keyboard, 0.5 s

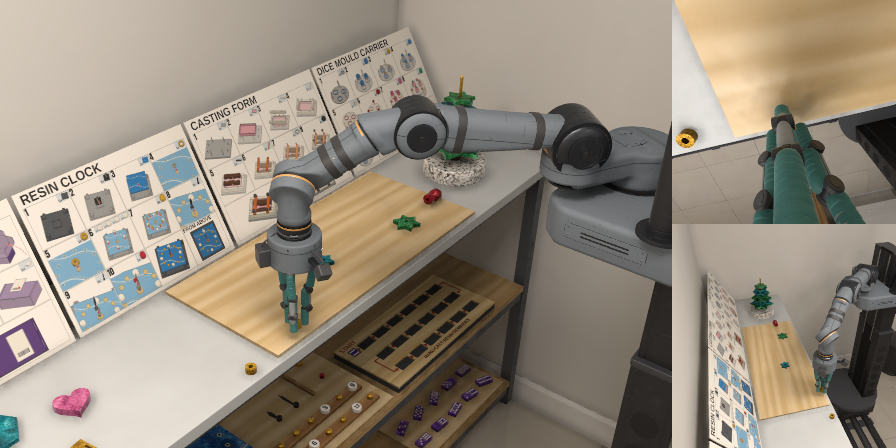R -69 1032 1335, 0 100 -1, 17 1 99, 20. Base. Camera 1075, 0 52 85, 100 -1 0

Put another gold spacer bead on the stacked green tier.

> d50 r50 w90 x4
